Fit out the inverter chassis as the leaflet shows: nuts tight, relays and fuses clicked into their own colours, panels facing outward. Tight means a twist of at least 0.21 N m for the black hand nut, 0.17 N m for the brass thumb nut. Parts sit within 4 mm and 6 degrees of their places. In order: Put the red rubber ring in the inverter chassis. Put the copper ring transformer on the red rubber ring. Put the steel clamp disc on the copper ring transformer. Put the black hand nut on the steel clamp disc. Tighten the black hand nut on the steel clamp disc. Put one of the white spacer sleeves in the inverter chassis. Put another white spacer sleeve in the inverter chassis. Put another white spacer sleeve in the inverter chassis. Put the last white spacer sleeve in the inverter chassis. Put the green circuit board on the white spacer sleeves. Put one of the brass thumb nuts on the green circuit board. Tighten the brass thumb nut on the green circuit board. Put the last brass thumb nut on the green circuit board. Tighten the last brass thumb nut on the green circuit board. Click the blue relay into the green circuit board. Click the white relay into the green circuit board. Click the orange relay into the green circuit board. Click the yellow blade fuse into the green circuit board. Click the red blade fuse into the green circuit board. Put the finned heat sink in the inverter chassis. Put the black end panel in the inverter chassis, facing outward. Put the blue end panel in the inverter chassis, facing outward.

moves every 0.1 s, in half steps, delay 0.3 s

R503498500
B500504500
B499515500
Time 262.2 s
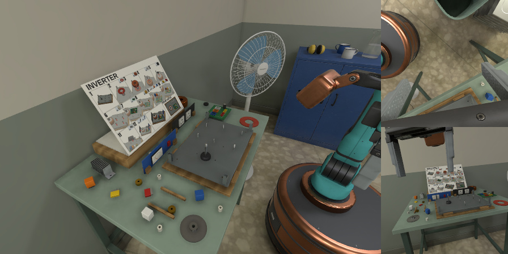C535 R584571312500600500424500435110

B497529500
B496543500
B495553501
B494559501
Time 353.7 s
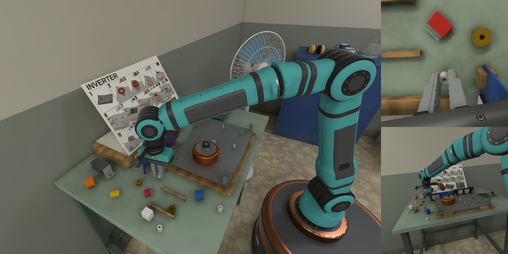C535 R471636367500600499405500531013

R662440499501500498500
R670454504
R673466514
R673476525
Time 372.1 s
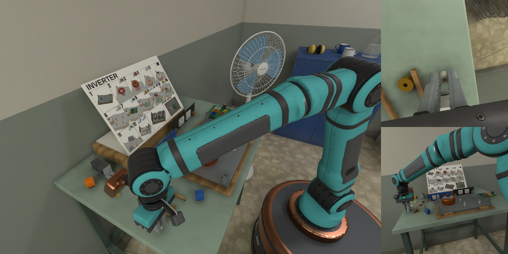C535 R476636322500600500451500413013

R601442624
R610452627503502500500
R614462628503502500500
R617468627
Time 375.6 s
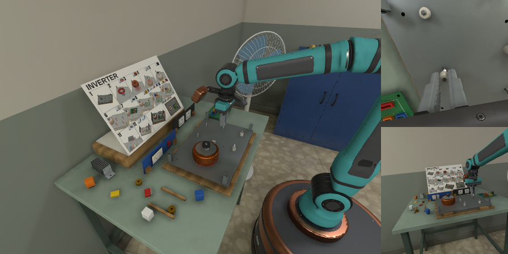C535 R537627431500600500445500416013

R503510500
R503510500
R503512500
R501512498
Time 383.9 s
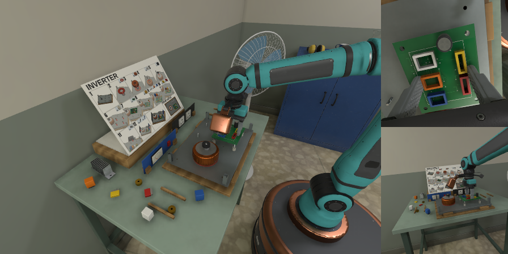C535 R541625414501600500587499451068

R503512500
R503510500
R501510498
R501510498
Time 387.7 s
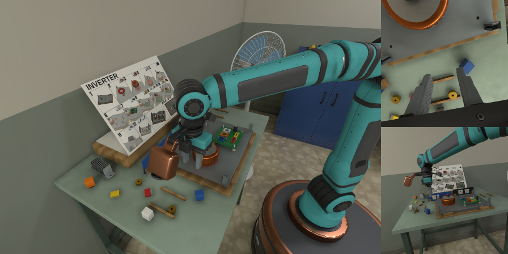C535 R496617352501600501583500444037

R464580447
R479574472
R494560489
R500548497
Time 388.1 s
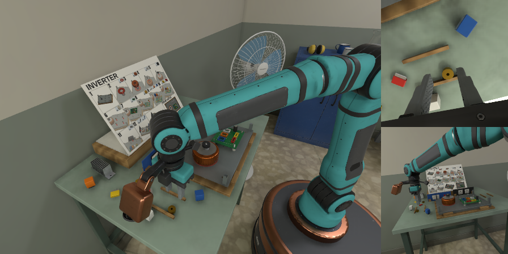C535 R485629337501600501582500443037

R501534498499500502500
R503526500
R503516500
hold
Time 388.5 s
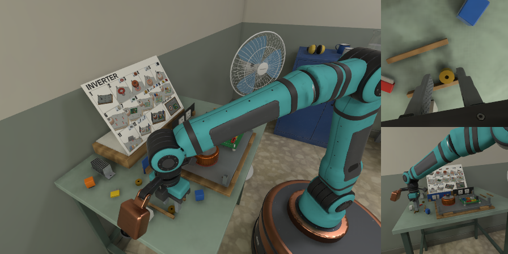C535 R484639336500600501582500443037

hold
hold
R503496500500500500478
hold
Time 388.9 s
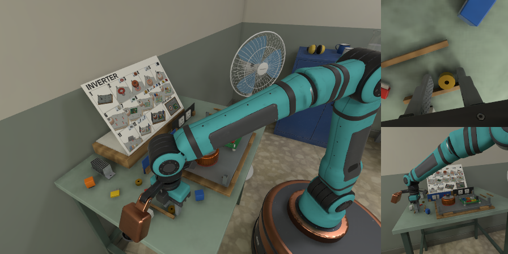C535 R484641336500600500582500443037

hold
hold
hold
hold
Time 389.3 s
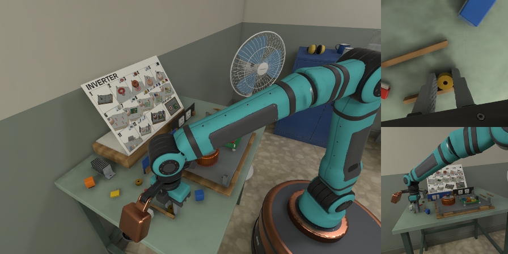C535 R484641336500600500582500443024

R503478500
R505456504
R520426517500496500500
R538406538500492500500
R566402565500486500500
R586412584500482500500
R599430596500480500500
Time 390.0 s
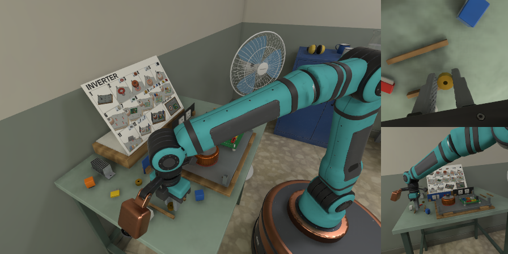C535 R485634337500600500583500444024

R606444604500478500500
R609458607500478500500
R610468608501476498500
R612478609501476498500
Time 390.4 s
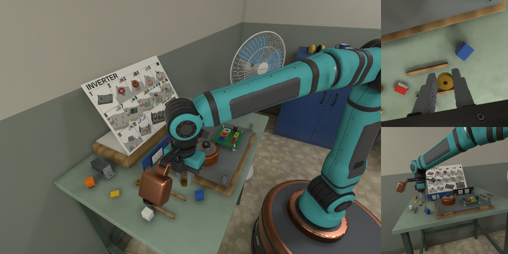C535 R498620351500600500588500453024

R612484609501476498500
R612494612501476498500
R610502611503476500500
R606512604503478500500
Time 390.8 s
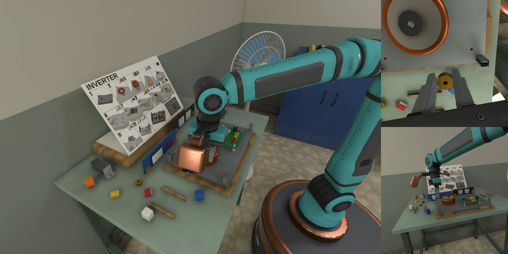C535 R516615369500600499594500465024

R598522595503480500500
R580532579501484498500
R563538562501488498500
R540538540501492498500
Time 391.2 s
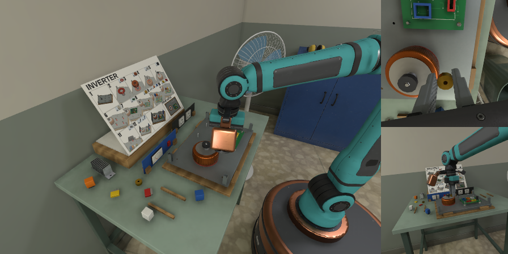C535 R534616387500600500598500478024

R521532521
R509518508
hold
hold
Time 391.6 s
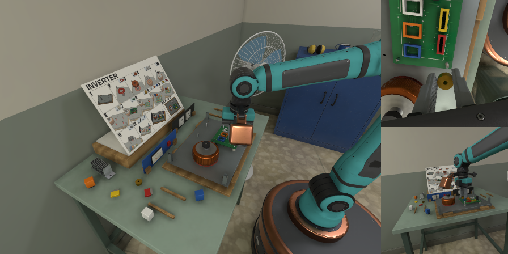C535 R543622397500600500599500485024

R503498500
hold
hold
R503500500
R503502500
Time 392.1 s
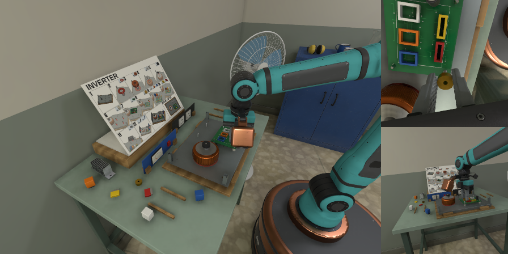C535 R544624398500600500599500485024

R503504500
R503506500
R502508501
R502510501
R501510498
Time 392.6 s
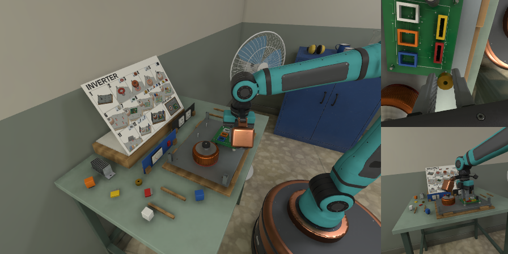C535 R544625398500600500599500485024

R501510498
R503512500
R503510500
R503506500
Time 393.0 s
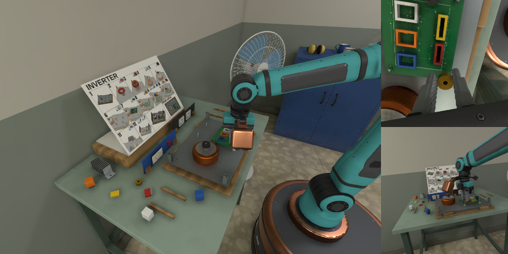C535 R544627398500600500599500485024

hold
hold
R503500500500528500500
R506500500500560500500
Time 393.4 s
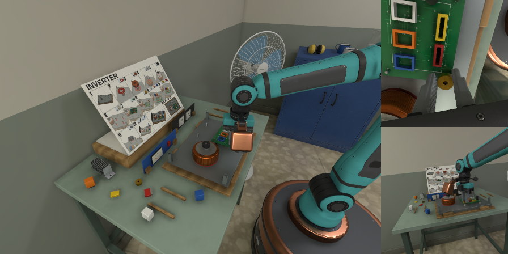C535 R544628398500600500599500485024

R507500498500596500500
R508500497500618500500
R507500495502630501500
R508500494502636501500
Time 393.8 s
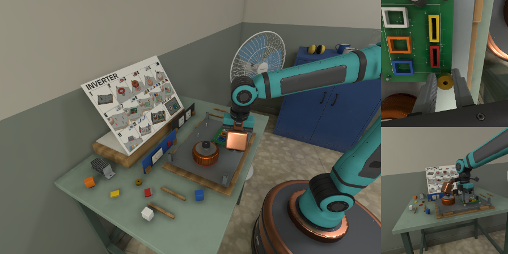C535 R544628398500600500591500459024

R507500492502636501500
R504500493502636501500
R504500493500636500500
R501500493500636500500
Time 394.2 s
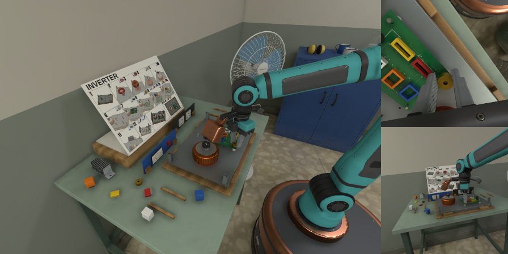C535 R545628397500600500538500408024

R499500492500638500500
R498500493501638498500
R497498495501638498500
R495498496501636498500
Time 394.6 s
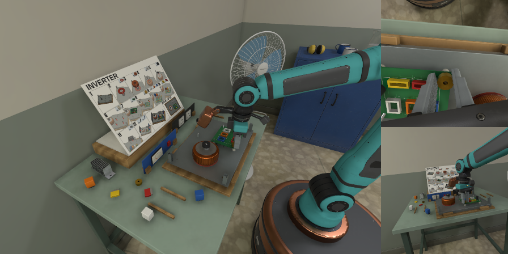C535 R545628396500600499461499408024

R495498496501636498500
R494498498501636498500
R494498500501636498500
R494498500501636498500
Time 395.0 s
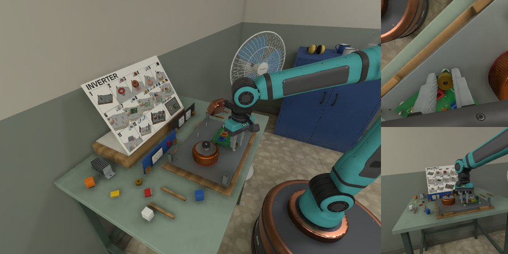C535 R544628395500600499407500463024

R495498503501636498500
R496498505501636498500
R496498505500636500500
R498498506500632500500
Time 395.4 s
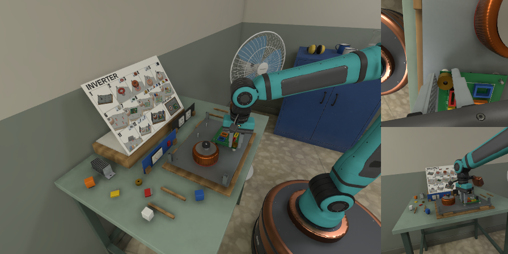C535 R543628395500600500408500540024

R499498507500620500500
R500498506500602500500
R502498504500568500500
hold
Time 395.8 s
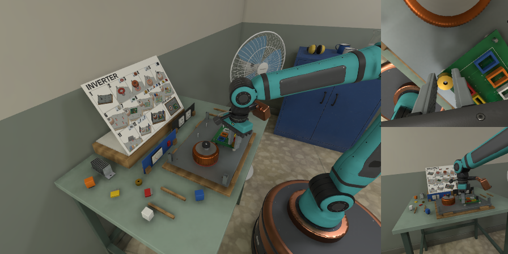C535 R542628396500600500462500592024

R502498501
hold
hold
R502498501500500500515
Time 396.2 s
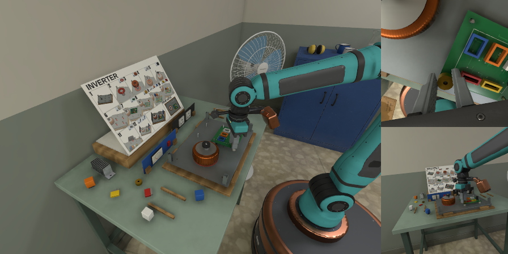C535 R542628396500600500490500600024

R502498501500500500507
hold
hold
R504498498
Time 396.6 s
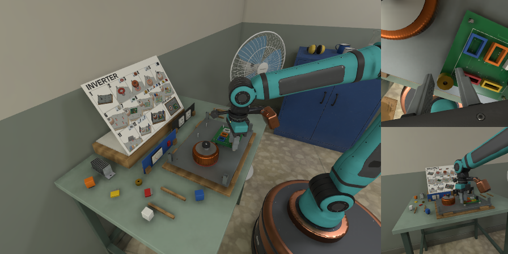C535 R542628396500600500491500600030

R508498499
R514498499500494500500
R513496500500470500500
R508496499500438500500
R504496498500402500500
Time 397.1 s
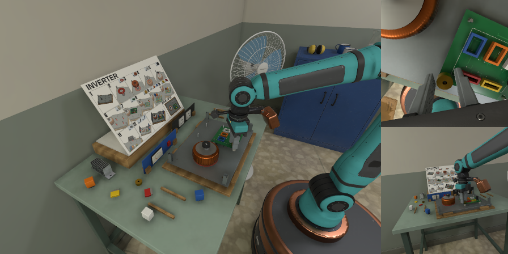C535 R543628396500600500490500600031

R503498500500378500500
R503498500500364500500
R503498500500360500500
R501498498502358501500
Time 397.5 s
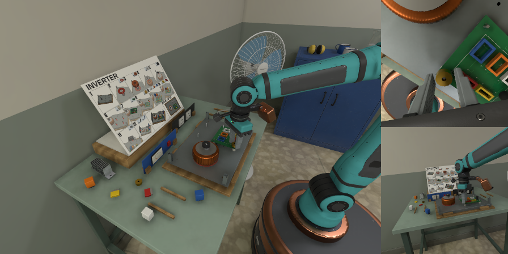C535 R544628396500600500446500584031

R501498498502358501500
R503498500500358503500
R503498500500358500500
R503498500500360500500
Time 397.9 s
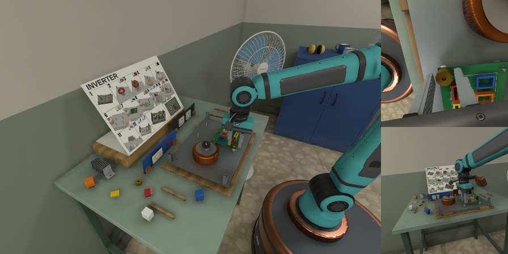C535 R544628396501600500402501518031

R501498498500360500500
R503498500499358502500
R503498500499358502500
R503498500499358502500
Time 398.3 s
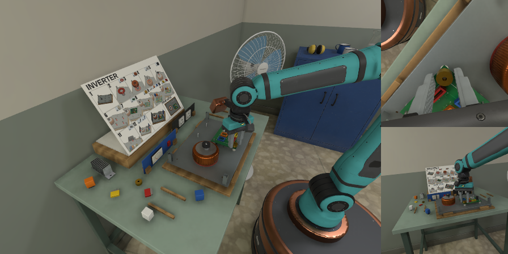C535 R544628396501600500420501440031

R503496500499360502500
R501496498499358502500
R503498500499358502500
R501498498500358500500
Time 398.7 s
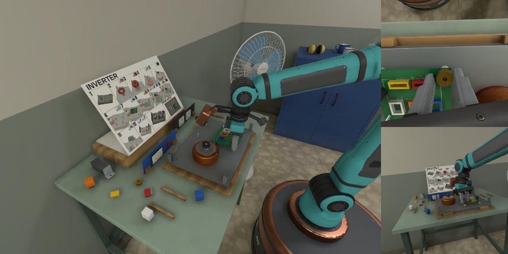C535 R544628396500600500490500401031

R503498500500360500500
R500498500500360500500
R502498501500358500500
R502498501500358500500
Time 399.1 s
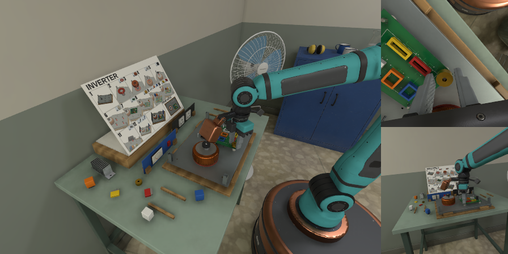C535 R544628396500600500566500425031

R503498500498358499500
R501498498498358499500
R501498498500362500500
R501498498500374500500
